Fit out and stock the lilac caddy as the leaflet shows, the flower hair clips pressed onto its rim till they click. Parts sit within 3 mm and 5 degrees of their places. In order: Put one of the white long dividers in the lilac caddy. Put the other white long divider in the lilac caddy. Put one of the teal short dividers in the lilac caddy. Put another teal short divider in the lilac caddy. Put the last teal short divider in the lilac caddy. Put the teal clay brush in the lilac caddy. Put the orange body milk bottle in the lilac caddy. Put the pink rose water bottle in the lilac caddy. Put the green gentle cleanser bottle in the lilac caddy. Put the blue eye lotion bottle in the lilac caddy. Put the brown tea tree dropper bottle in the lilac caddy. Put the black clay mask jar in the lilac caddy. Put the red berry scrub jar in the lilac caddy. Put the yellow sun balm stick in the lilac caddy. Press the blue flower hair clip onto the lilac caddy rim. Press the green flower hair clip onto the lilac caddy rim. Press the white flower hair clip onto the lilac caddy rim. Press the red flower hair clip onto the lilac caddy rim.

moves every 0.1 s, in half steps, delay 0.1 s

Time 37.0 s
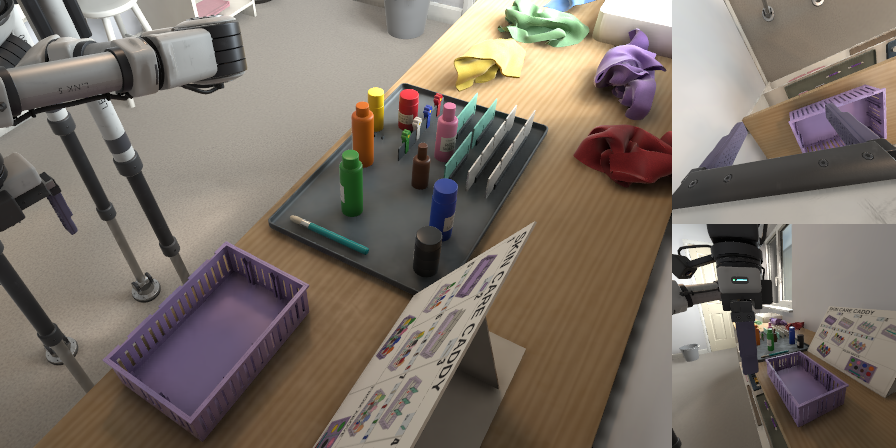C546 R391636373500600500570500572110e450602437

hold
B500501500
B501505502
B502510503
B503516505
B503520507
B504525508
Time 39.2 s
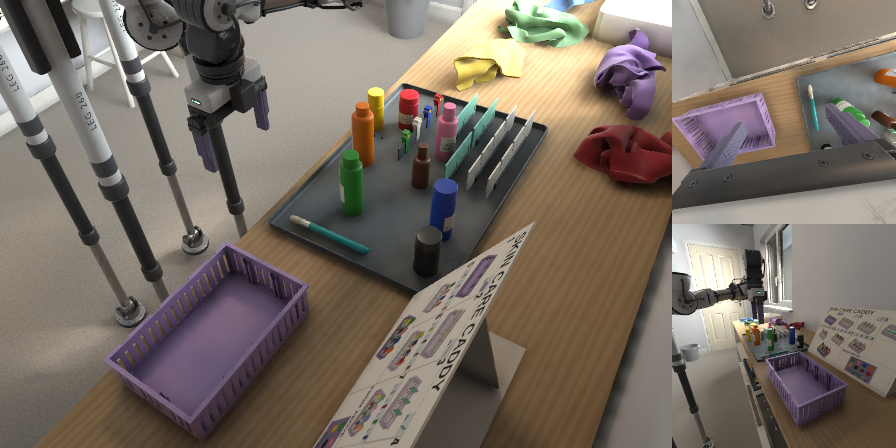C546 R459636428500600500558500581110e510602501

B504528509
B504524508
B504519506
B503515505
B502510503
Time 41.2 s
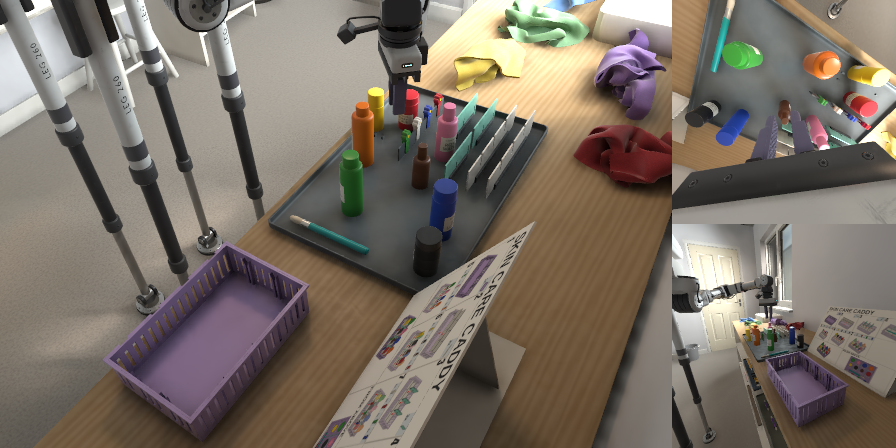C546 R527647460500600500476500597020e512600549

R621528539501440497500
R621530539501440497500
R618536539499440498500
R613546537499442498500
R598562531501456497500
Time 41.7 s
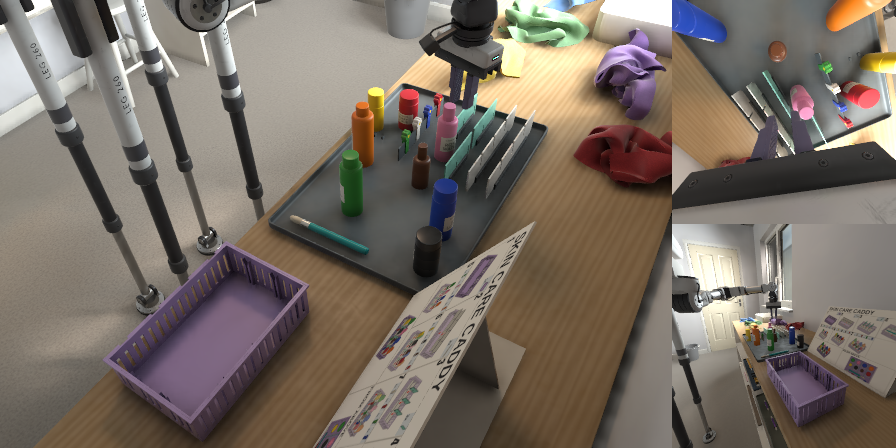C546 R558655471499600500429500570020e512604548

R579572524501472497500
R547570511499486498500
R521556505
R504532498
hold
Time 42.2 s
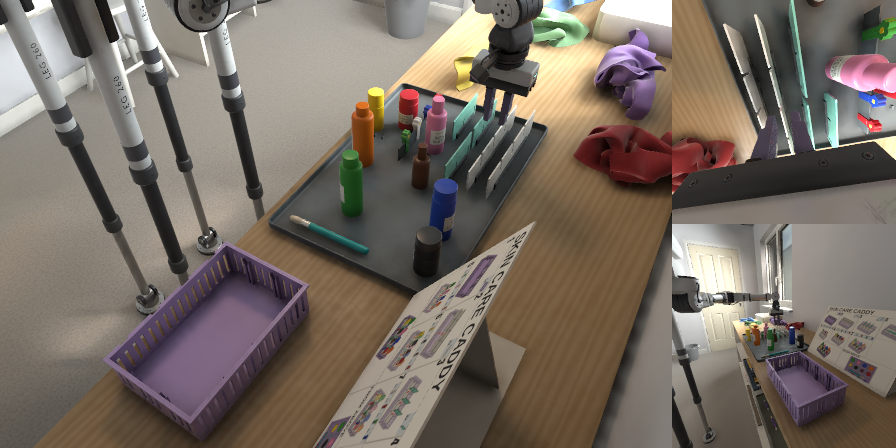C546 R572671476500600500417500556020e514612545

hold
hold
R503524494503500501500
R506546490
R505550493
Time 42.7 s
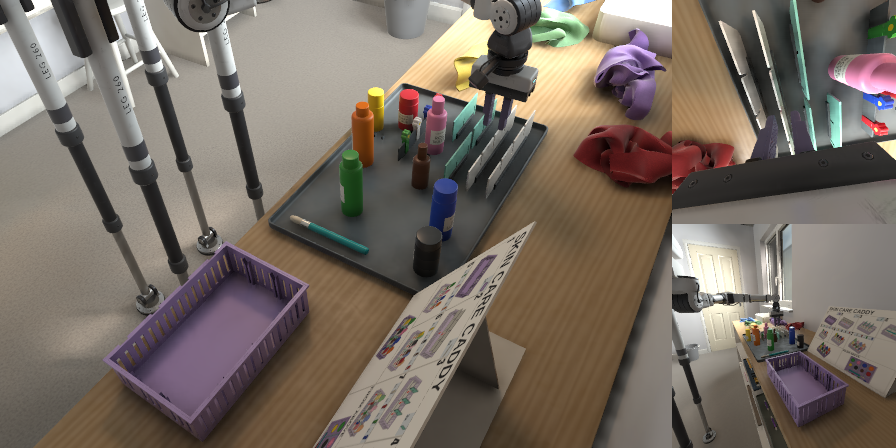C546 R572675475500600501417499556020e515614543

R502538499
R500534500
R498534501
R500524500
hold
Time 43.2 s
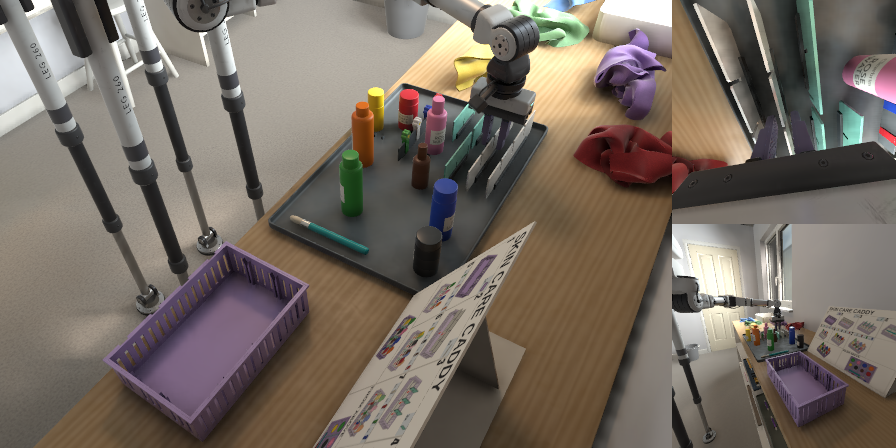C546 R573685475500600501417499556020e515618543

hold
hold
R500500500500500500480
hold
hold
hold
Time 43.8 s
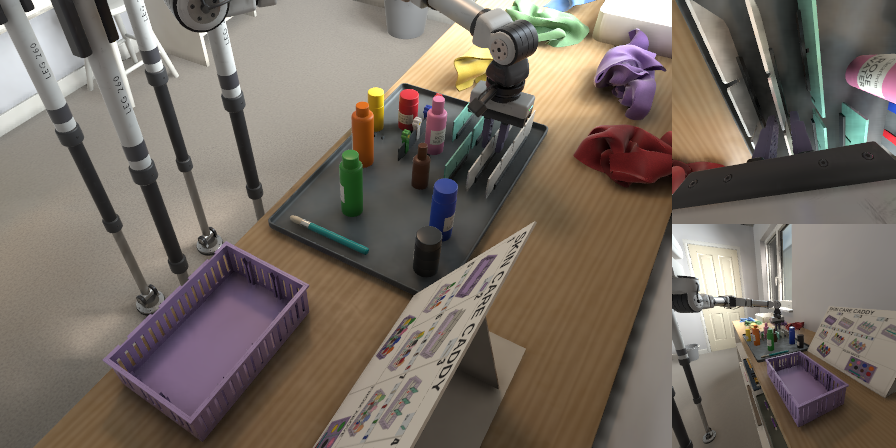C546 R573685475500600501417499556003e515618543

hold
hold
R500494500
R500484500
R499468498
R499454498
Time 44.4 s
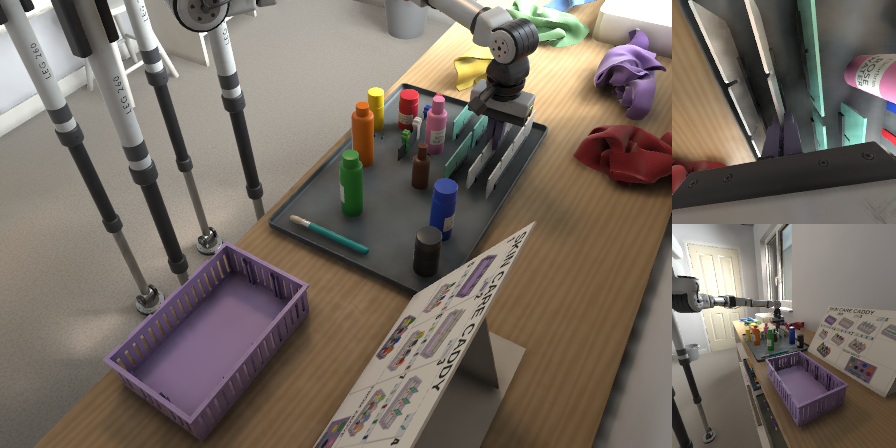C546 R573683475500600501417499556003e515616543

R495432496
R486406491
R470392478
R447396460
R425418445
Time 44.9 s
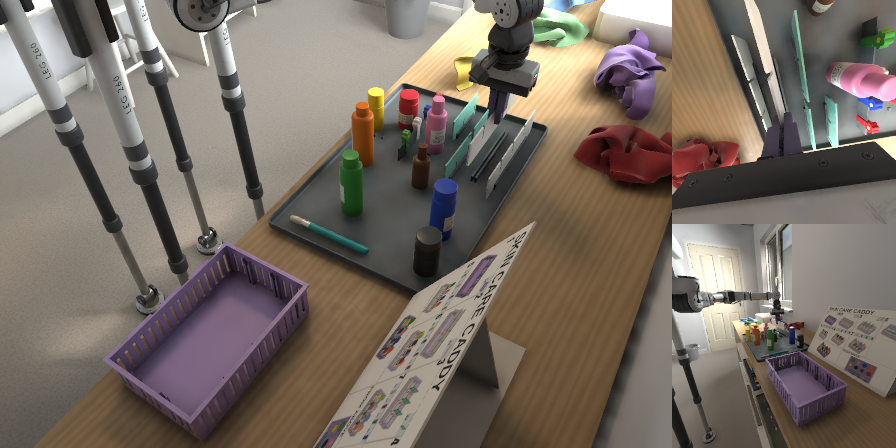C546 R568662471500600501417500556003e514604543

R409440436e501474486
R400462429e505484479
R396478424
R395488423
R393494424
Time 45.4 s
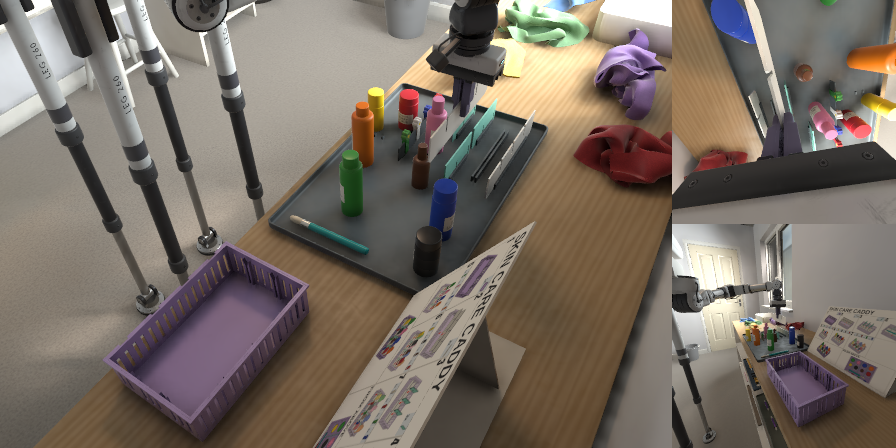C546 R544649453500600501417500556003e516599537

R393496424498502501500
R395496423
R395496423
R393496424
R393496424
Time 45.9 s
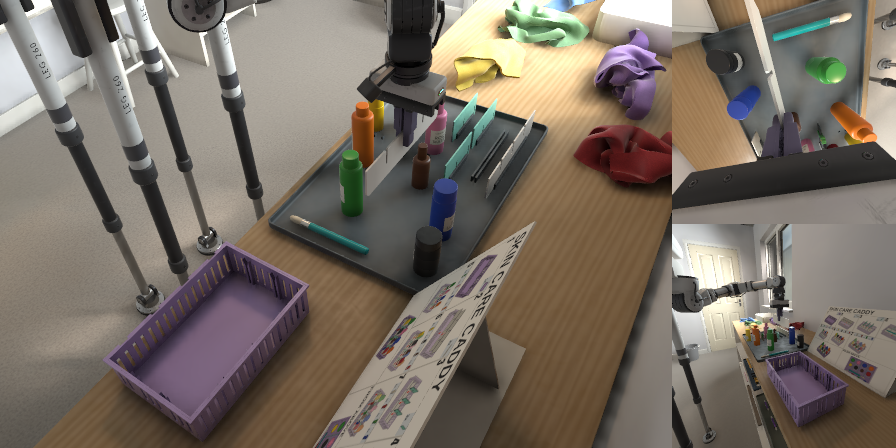C546 R517648433500600501418500557003e518595520

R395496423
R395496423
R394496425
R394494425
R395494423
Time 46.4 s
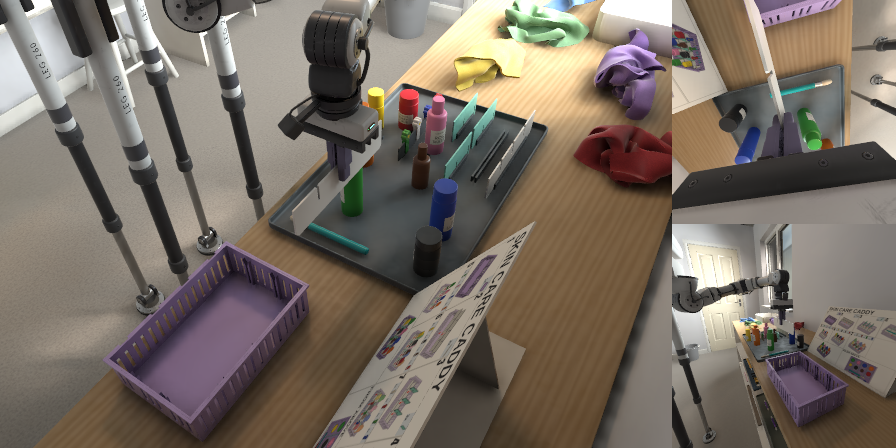C546 R489647413500600501418500557003e516591495

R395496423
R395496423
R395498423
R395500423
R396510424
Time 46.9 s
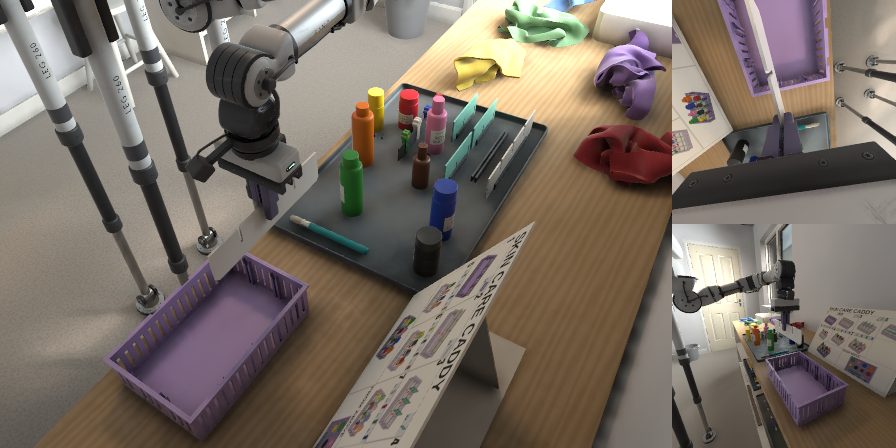C546 R462646392500600501418499557003e505590467

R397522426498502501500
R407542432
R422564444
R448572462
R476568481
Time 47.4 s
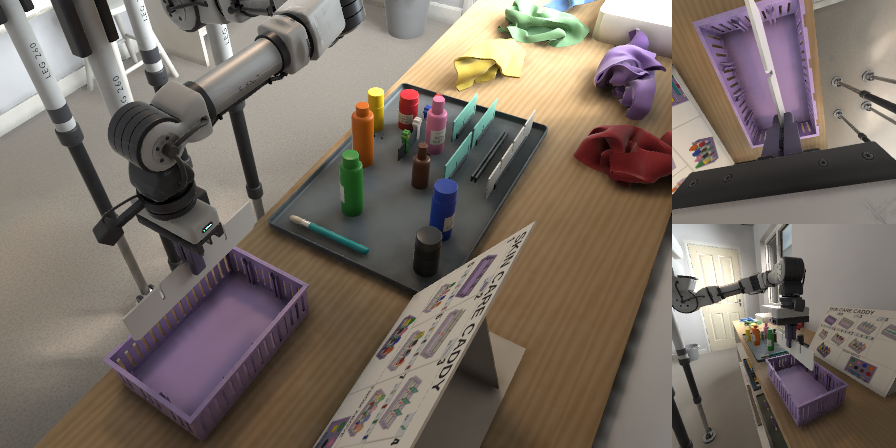C546 R438657375500600501418499557003e491596447

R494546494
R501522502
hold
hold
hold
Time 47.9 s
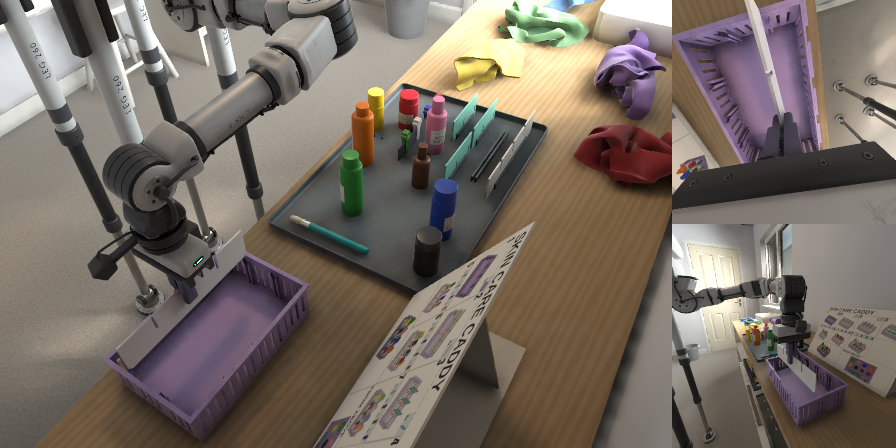C546 R437665374500600500418500557003e491599446

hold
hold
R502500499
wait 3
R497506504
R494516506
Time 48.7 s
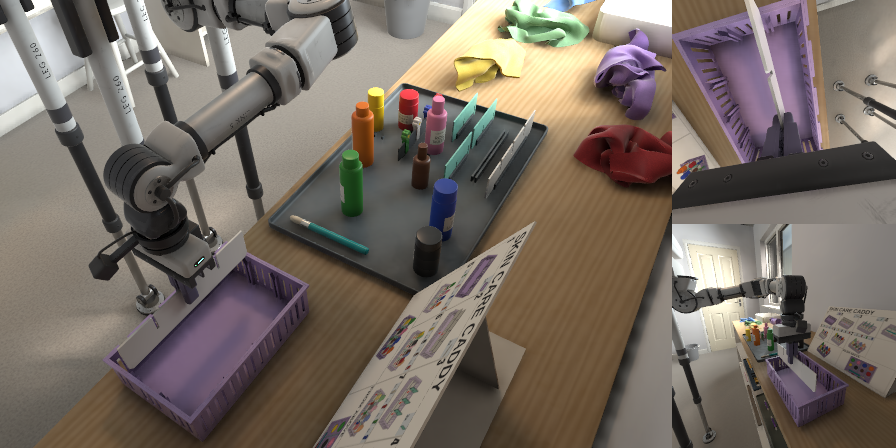C546 R437665374500600500418500557003e491599446

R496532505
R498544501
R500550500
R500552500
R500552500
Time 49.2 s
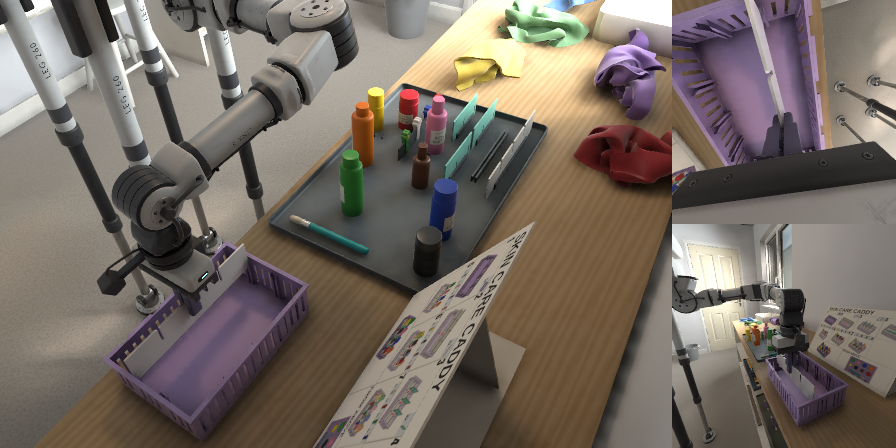C546 R436676375500600501418499557003e491604445

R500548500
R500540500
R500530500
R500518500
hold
